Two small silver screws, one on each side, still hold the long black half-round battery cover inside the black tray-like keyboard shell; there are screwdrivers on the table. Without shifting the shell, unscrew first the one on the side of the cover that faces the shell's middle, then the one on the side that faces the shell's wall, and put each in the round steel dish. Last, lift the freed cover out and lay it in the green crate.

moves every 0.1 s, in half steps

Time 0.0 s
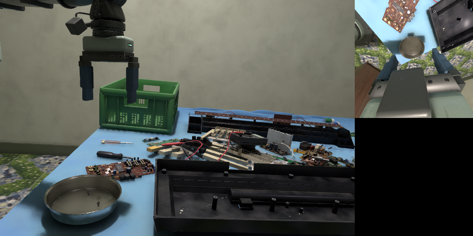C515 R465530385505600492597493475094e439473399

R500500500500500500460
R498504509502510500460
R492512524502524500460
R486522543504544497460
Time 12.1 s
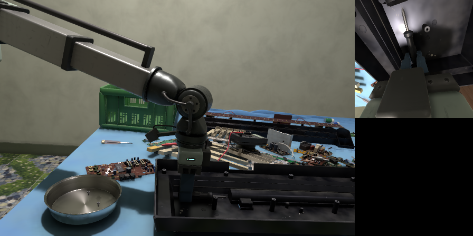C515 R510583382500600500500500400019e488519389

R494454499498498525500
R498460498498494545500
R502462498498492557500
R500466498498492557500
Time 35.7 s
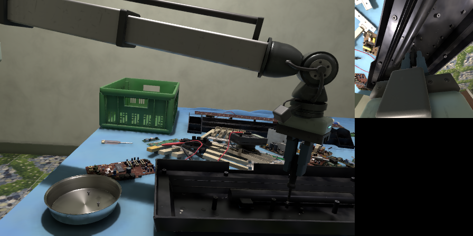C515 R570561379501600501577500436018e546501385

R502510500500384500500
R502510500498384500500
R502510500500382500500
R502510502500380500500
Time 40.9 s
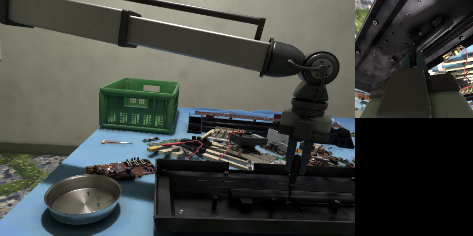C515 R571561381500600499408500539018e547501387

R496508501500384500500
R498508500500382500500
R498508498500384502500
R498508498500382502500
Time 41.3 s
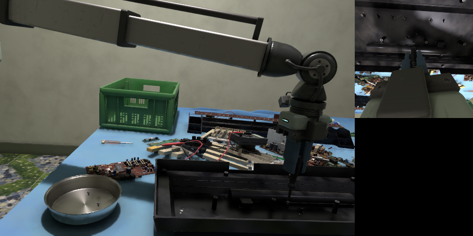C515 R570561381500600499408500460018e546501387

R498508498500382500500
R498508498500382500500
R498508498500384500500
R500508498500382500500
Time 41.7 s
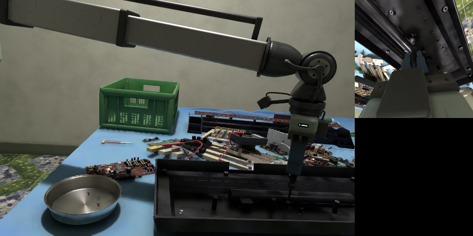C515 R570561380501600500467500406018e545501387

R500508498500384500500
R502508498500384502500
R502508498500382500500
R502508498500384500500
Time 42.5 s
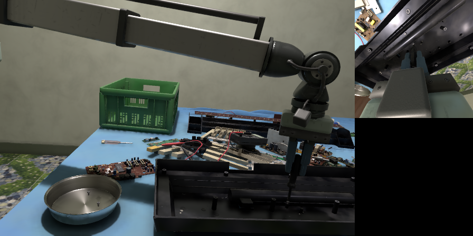C515 R570561379500600501596500471018e546501385

R502508500500382500500
R502508500500384500500
R502508502500382500500
R502508502500384500500
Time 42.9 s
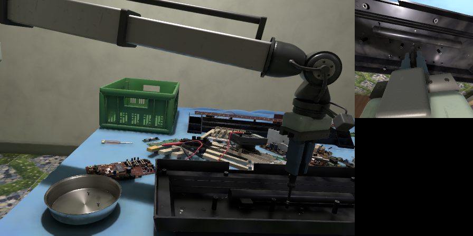C515 R571561379500600501587500550018e547501385

R502508502500384500500
R500508502500420500500
R500508502500462500500
hold
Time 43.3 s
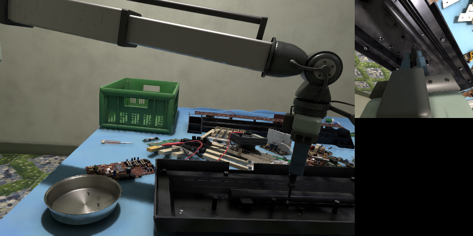C515 R571561379499600500547500588018e547501385

hold
R500500500
R500492500500506500500
R500490500500544500500
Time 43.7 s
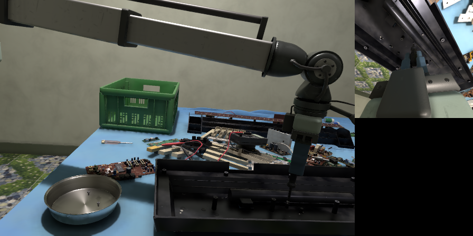C515 R571560379499600500548500588018e547500385

R498494498500586500500
R498498498500608500500
R498500498500612500500
R498500498500612500500
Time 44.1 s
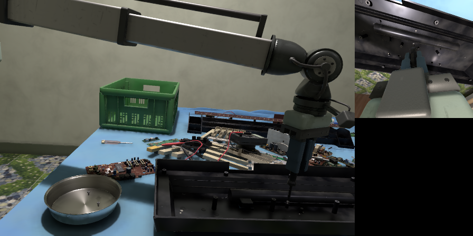C515 R571560379500600501593500538018e547499385

R496500499500616500500
R496500501500614500500
R498500500500612500500
R498500500500614500500
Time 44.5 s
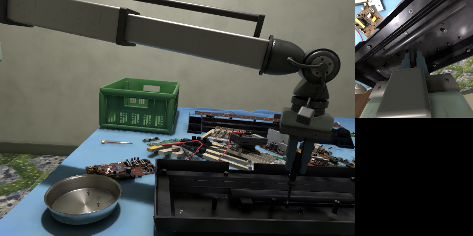C515 R570560379501600501591500459018e546499385

R498498502500616500500
R498498502500614500500
R498500502500612500500
R500500502500612500500
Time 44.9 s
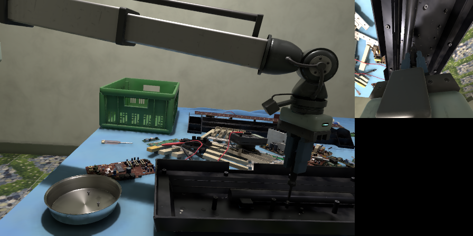C515 R570560379501600500532500405018e545499386

R501500504500614500500
R501500504502616500500
R501500504502614500500
R502500502500614500500
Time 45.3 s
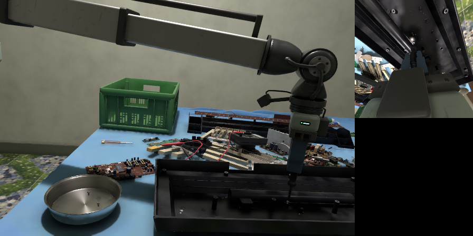C515 R570560380501600500452500412018e545499386

R502498502500612500500
R502498502500616500500
R502500502500614500500
R502500502500616500500
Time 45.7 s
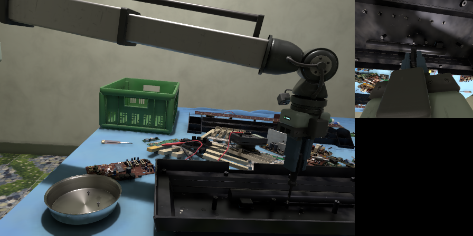C515 R570560381500600499403500474018e546499387

R502500500500614500500
R502500500500612500500
R504500499500614500500
R502500498500612500500
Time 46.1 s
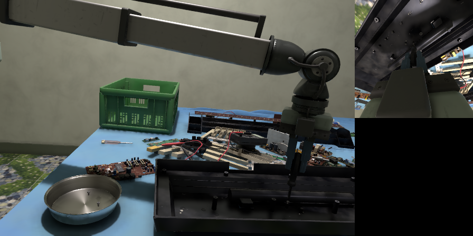C515 R571560381500600499415500552018e547499387

R502498498500614500500
R502500498500612500500
R502502498500614500500
R500508498500594500500
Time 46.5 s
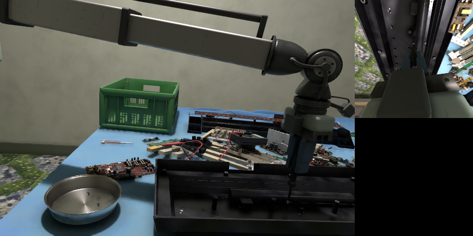C515 R571560380499600500480500598018e548500386

R500512498500550500500
R500512500500496500500
R500510502500438500500
R498510502500400500500
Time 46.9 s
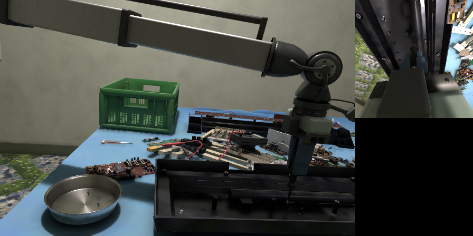C515 R571561380499600500484500599018e548501386

R498510502500386500500
R498510502500382500500
R498510502500382500500
R498508502500384500500
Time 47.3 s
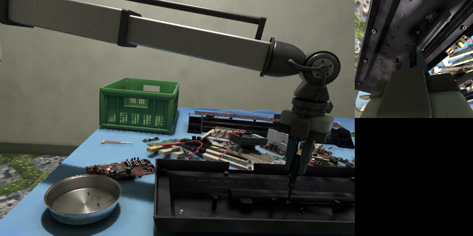C515 R571561380500600499417500556018e547501387

R496508501500386500500
R496508501500382500500
R498508500500384500500
R498508500500384500500
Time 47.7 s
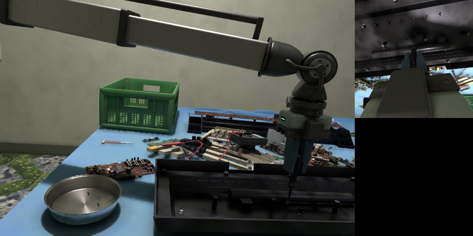C515 R570561381500600499402500479018e546500387

R498508498500384500500
R498508498500384500500
R498508498500384500500
R500508498500382500500
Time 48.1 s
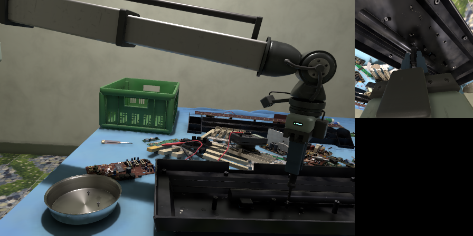C515 R570561380501600500448500415018e545500387

R500508498500382502500
R500508498500382502500
R500508498500382500500
R500508498500382500500
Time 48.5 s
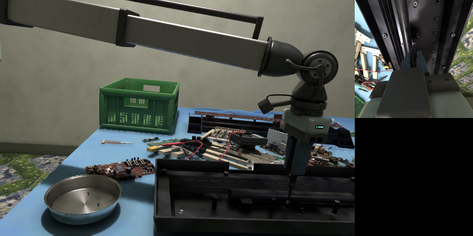C515 R570561380501600500526500403018e545500386

R502508498500382500500
R502508498500384500500
R502508498500384500500
R502508500500384500500
